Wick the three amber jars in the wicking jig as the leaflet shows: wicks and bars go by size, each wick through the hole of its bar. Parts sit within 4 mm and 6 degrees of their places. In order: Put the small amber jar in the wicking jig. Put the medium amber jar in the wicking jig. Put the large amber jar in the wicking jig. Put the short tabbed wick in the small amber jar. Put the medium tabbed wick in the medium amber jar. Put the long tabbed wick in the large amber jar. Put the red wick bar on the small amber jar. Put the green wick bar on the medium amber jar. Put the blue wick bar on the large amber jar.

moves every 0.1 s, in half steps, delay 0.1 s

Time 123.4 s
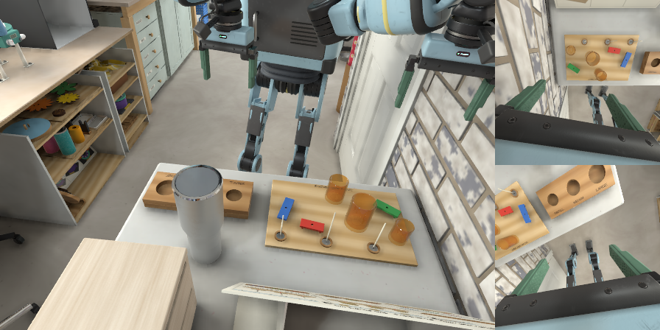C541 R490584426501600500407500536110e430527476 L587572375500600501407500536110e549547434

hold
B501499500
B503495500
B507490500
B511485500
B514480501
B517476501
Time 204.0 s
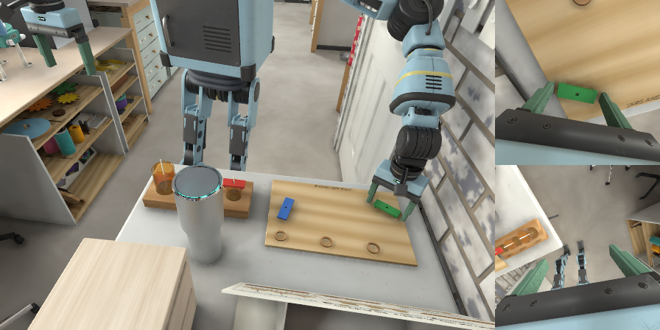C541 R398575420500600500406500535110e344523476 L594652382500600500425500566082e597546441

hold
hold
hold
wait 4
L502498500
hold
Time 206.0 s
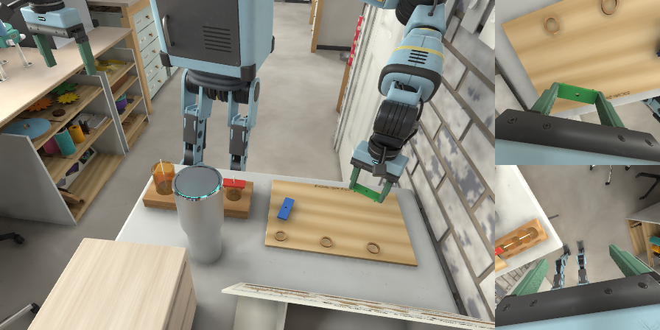C541 R398575420500600500406500535110e344523476 L574637384500600499420500560065e600539442

L395474507502484500500e482516476
L395476507502484502500
L395476507500486502500
L394476509500486500500
L395474507502484500500
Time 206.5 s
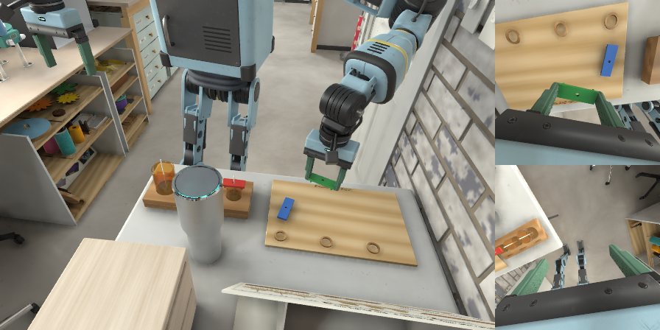C541 R398575420500600500406500535110e344523476 L546630386500600499412500547065e595544436

L395474507502484500500
L397476507500484500500
L397476507500486500500
L394476509500486502500e438532459
L394474509500484502500e430528459
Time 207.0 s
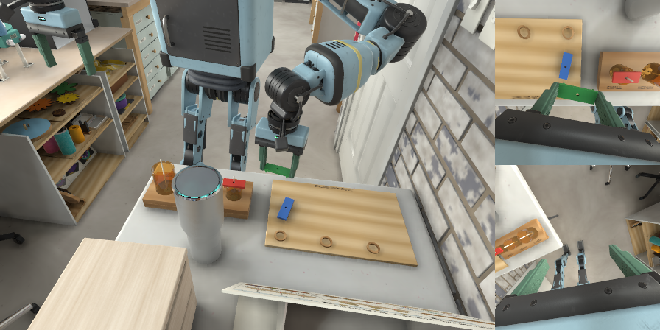C541 R398575420500600500406500535110e344523476 L517624388500600499406500534065e583555427

L395474507502484500500e424530460
L395476507502486500500e418528461
L397478507500486500500
L399480508500484500500
L405486508500486500500
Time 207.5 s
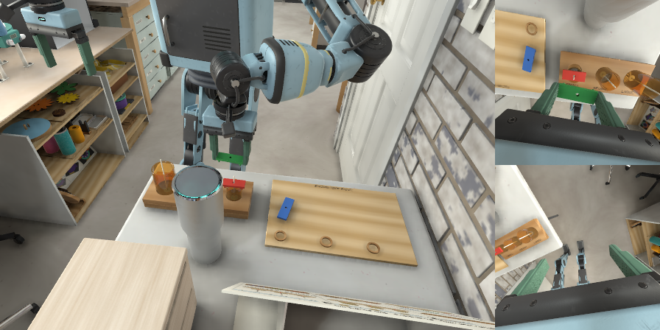C541 R398575420500600500406500535110e344523476 L489617390500600500402500520065e561562416

L425498506500492502500
L447506503
L474508501
L492504501500500500500
hold
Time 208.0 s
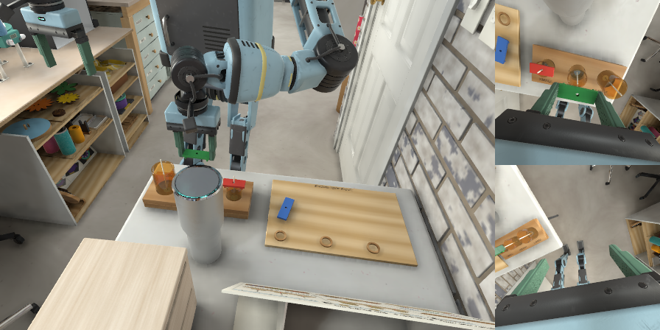C541 R398575420500600500406500535110e344523476 L471616391499600500401500513065e545566412

L502500500
hold
hold
L500500498
hold
hold
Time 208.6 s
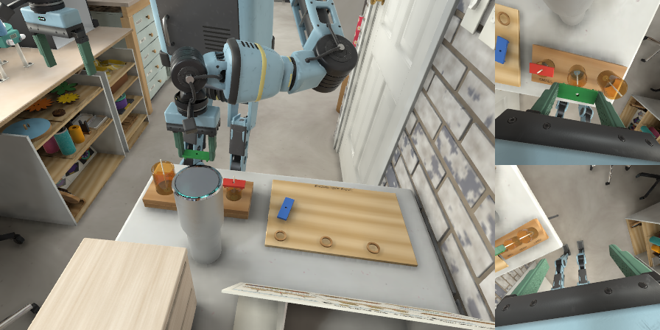C541 R398575420500600500406500535110e344523476 L471616391500600500401500513065e545566412

hold
L500518500
L500534500
L500540502
L500534500
L500528500
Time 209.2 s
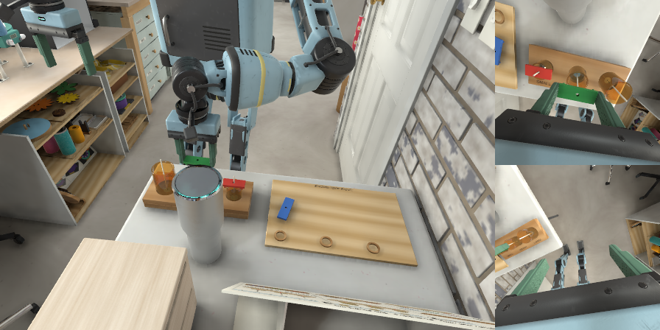C541 R398575420500600500406500535110e344523476 L471622391500600500401500513065e545568414

L500524500
L500522500
L500520500
L498520502
L500520502
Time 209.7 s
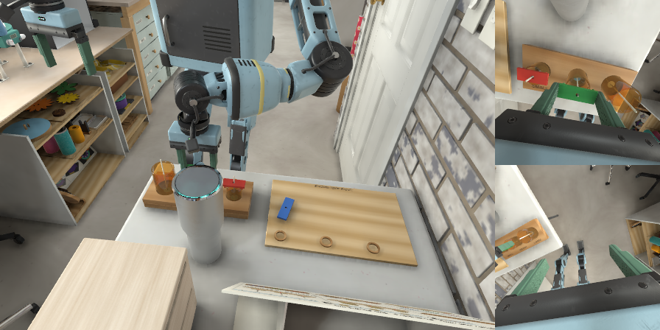C541 R398575420500600500406500535110e344523476 L471629391500600500401500513065e545570415

L500518500
L500514498
L500508500
hold
hold
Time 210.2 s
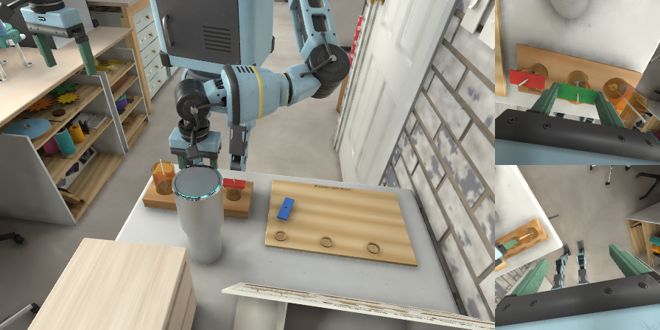C541 R398575420500600500406500535110e344523476 L471633391500600500401500513065e544572416

hold
L500500500500500500515
hold
hold
hold
L500498500
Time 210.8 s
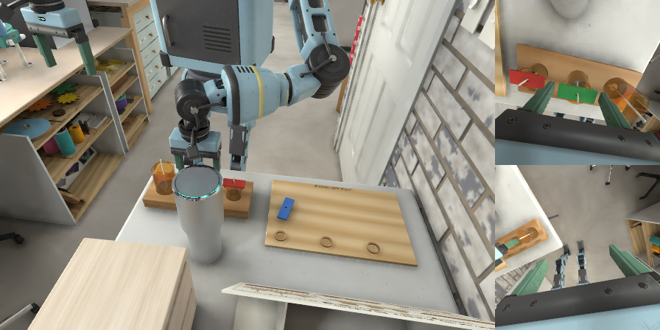C541 R398575420500600500406500535110e344523476 L471633391500600500401500513080e544572416

L500486500e503490492
L500474498500498500500
L502466498500486500500
L506462501500472500500
L518458498500466500500
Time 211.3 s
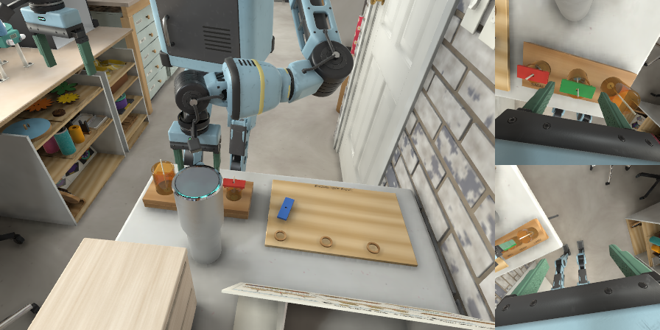C541 R398575420500600500406500535110e344523476 L471627391500600499400500506080e545570415

L535460494502466500510
L551476489502466500500
L560496488500466500500
L564512489500464500500
L564520489500464500500
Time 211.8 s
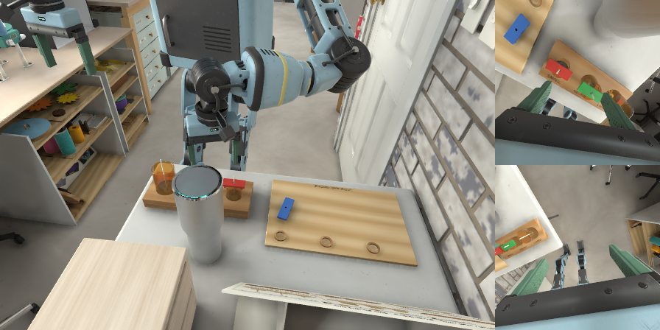C541 R398575420501600500406500535110e344523476 L485621388499600499405499470090e557568418

L561526490500466500500
L560528488500466500500e544494519
L560530488500466500500
L562530488502466500500
L562530488500466500500
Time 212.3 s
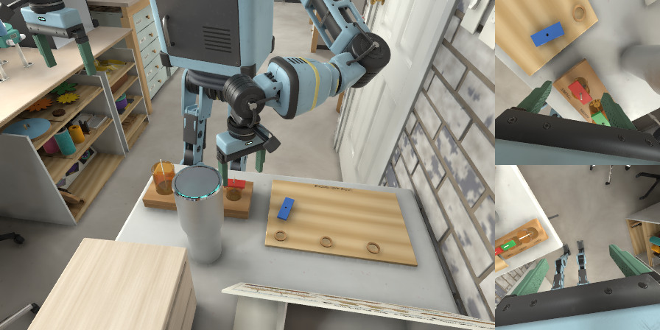C541 R398575420500600500406500535110e344523476 L500628386500600499418499443090e567567422

L560530488500466500500
L560530488500466500500
L560530488500466500500
L557532490500464500500
L553532491500464500500
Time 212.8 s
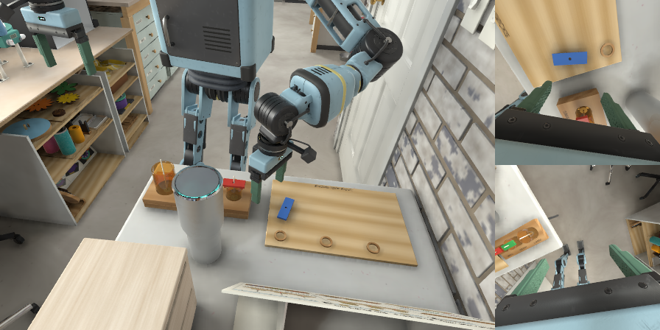C541 R398575420500600500406500535110e344523476 L516636382500600499440499420090e576567428

L547530491500466500500
L539530492500468500500
L527526495500480500500
L516522498
L508512499
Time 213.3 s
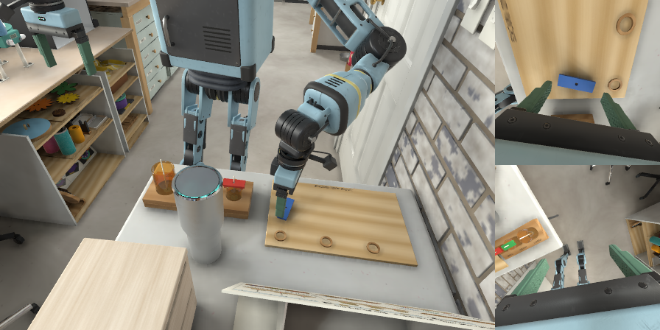C541 R398575420500600500406500535110e344523476 L527644381500600500463499407090e580567433

hold
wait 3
L498500500
hold
hold
hold
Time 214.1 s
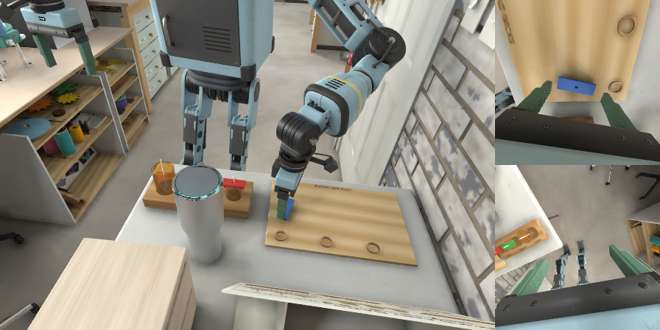C541 R398575420500600500406500535110e344523476 L527645380500600499463499407090e580568433

L502512502
L502522502
L502526502
L500522500
L500518502
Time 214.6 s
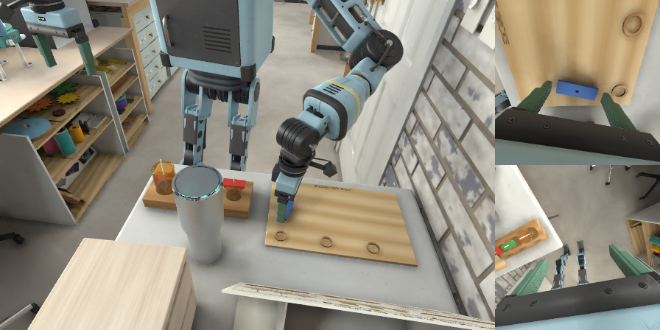C541 R398575420500600500406500535110e344523476 L527650381500600499463499407090e579569433

L500512500
hold
hold
L500500500500500500472
hold
hold
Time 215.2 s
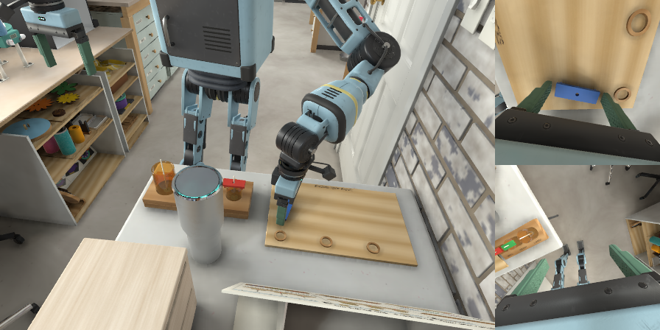C541 R398575420500600500406500535110e344523476 L527652381500600499462499407081e578570433

hold
hold
hold
L500486500
L500472500500502500500e511482495
L498458500500514500500e513474491
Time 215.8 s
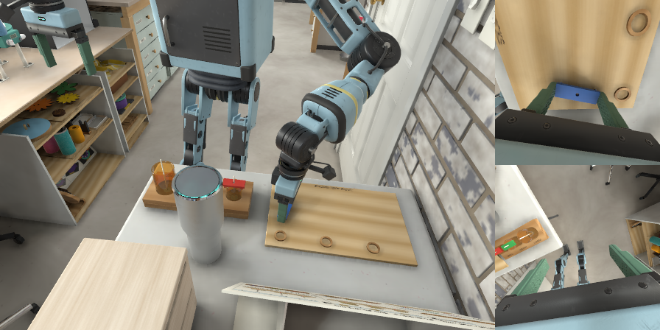C541 R398575420500600500406500535110e344523476 L527651381500600499462499407073e578570433

L492446503500528500500
L479434504500534500500
L465428506500536500500
L449432509500536498500
L434442511500534498500
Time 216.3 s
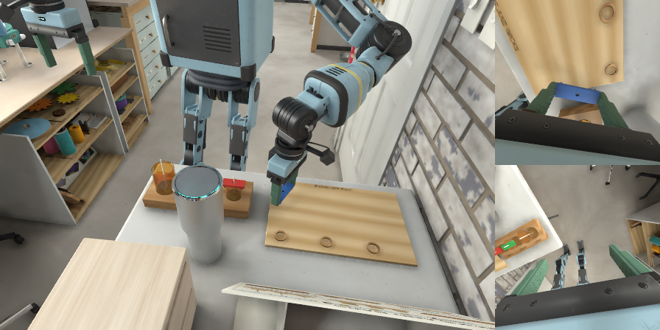C541 R398575420500600500406500535110e344523476 L523635382499600499441499419073e581563431

L424456512502534500500
L418464514502534500500
L416472513500534500500
L414476513500534500500
L414478515500534500500e439508468
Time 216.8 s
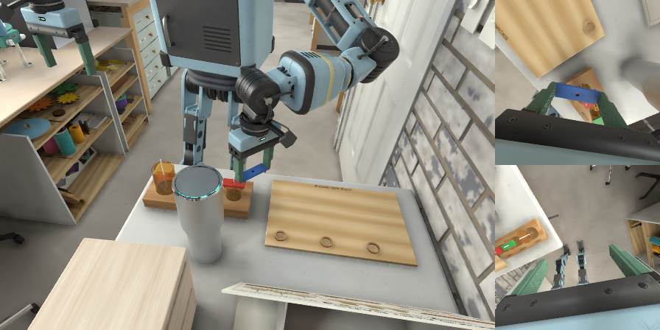C541 R398575420500600500406500535110e344523476 L501623385500600500417500445073e567566422

L414478515500534500500
L414478513500534500500
L414478513500534500500
L414478515500534500500
L414478515500534502500
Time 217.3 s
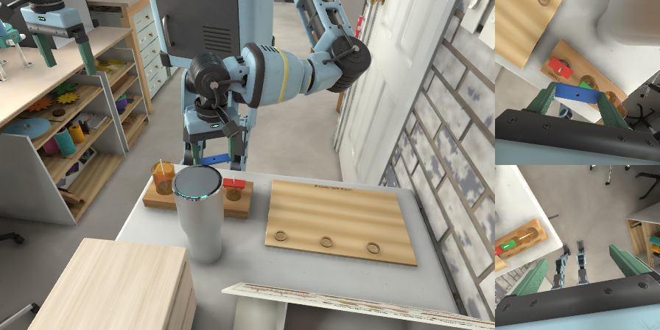C541 R398575420500600500406500535110e344523476 L479617389500600500404500472073e552568415

L412480513498534502500
L414482513498534500500
L420484514500534500500
L426488512500532500500e435484489
L443500510500520500500
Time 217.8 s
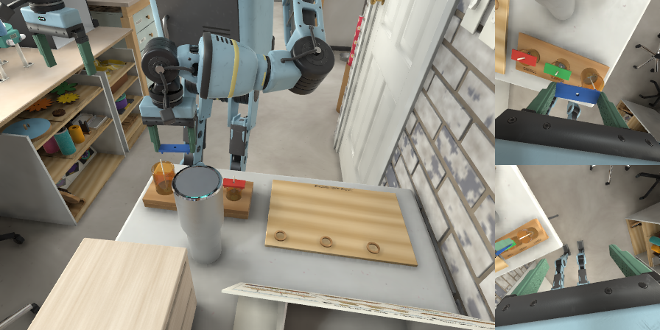C541 R398575420500600500406500535110e344523476 L456612392500600500400500504073e531566411

L461508506
L482510502
hold
hold
hold
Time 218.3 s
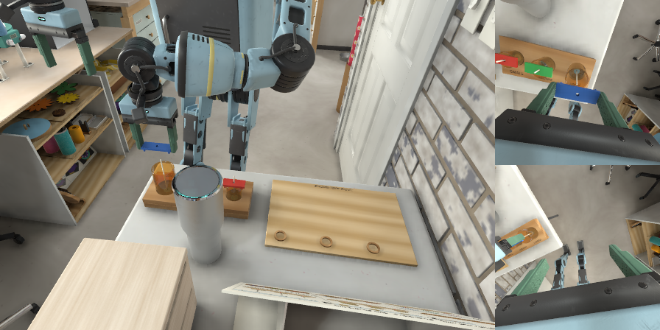C541 R398575420500600500406500535110e344523476 L447613394500600500401500513073e522565410

L500516502
L502534502
L502540502
L500534500
L500528500
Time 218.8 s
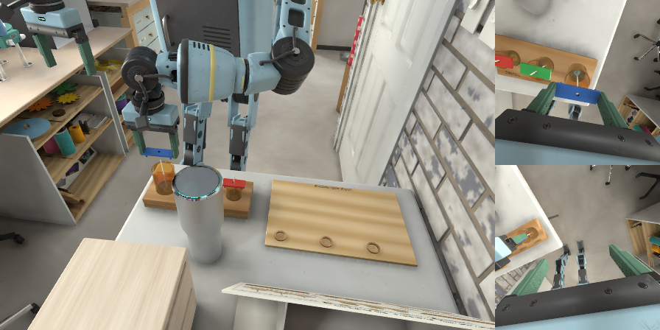C541 R398575420500600500406500535110e344523476 L447618394500600500401500512073e523568411

L500522500
L500520500
L500520500
L500520500
L500520500
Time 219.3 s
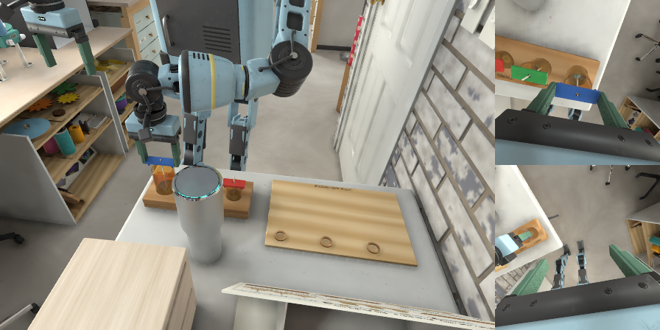C541 R398575420500600500406500535110e344523476 L447625394500600500401500513073e522570413

L500520500
L500516500
hold
L500502500
hold
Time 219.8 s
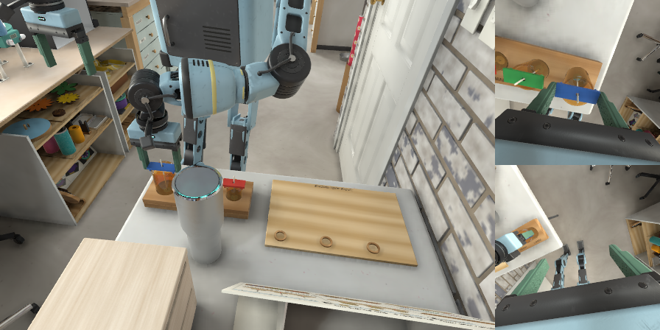C541 R398575421500600500406500535110e344523476 L447629394500600500401500513073e522572414

hold
L500502500500500500515
hold
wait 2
L500492500
L500478500
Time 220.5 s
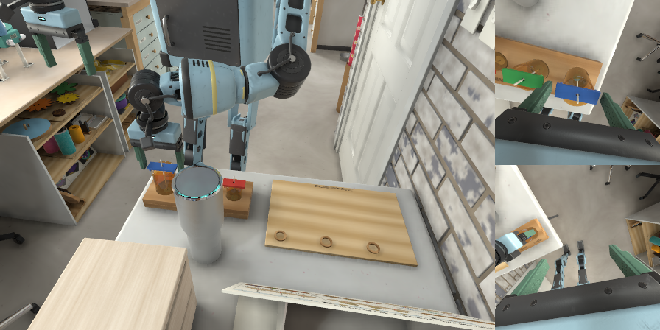C541 R398575420500600500406500535110e344523476 L447629394500600500401500513088e522572414

L502462504
L505448513e512482485
L511436527e518480486
L518428544
L520426554
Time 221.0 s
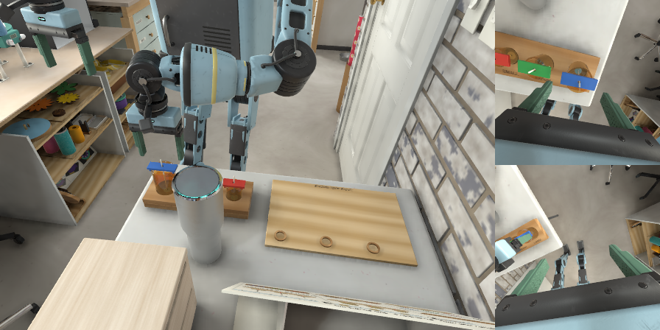C541 R398575420500600500406500535110e344523476 L449616399500600499401500513088e526568411

L522434561e522468480
L520452556e521454472
L518474544e516466482
L511492529
L505498513
